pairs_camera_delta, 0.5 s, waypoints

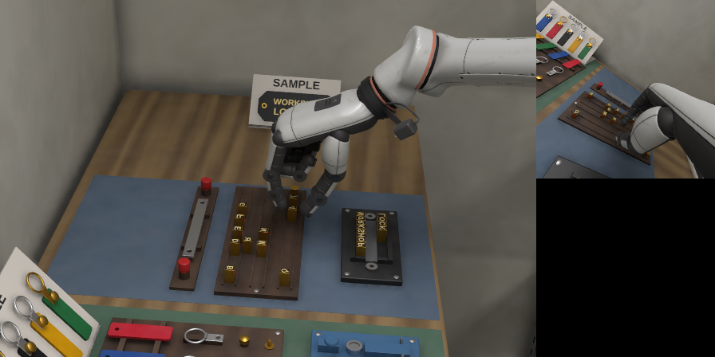R 40 35 1354, -18 84 51, -97 -22 2, 5, tips 22 47 176, 22 87 178, 9 60 102, -15 58 89, -31 56 81. Base. Camera 799, 3 -86 -51

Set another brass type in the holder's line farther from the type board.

position x=-83 y=+9 z=+5 rotation rx=+0.5 ry=-2.2 rz=+0.3 grip=+1 thumb thumb_x=+0 thumb_y=+0 thumb_z=+0 index index_x=-1 index_y=+0 index_z=+0 middle middle_x=+0 middle_y=+2 middle_z=+4 ring ring_x=+0 ring_y=-1 ring_z=+4 little little_x=+1 little_y=+0 little_z=+3 | base forward=+0 left=+0 turn_left=+0.0
